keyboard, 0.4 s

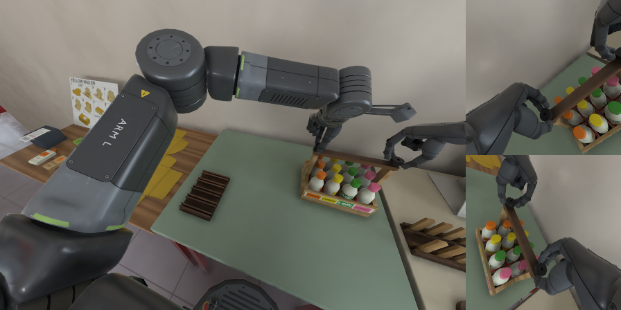R 453 316 302, 0 100 -1, -29 1 96, 25, tips 15 27 125, 24 67 125, 7 67 125, -10 40 66, -21 39 60. L 264 316 370, 0 100 -1, -42 0 -91, 24, tips 15 -28 125, 24 -66 126, 6 -67 125, -10 -40 66, -22 -39 59. Base. Camera 514, -2 69 72, 100 2 0

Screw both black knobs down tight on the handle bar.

R> e15 x17 thumb 1 5 -1 index -1 -2 -1 middle 0 -1 -1 ring 0 0 -2 little 0 0 -2 L> a1 w1 e14 x17 thumb 1 -4 -1 index 0 2 -1 middle 0 1 -1 ring 0 0 -1
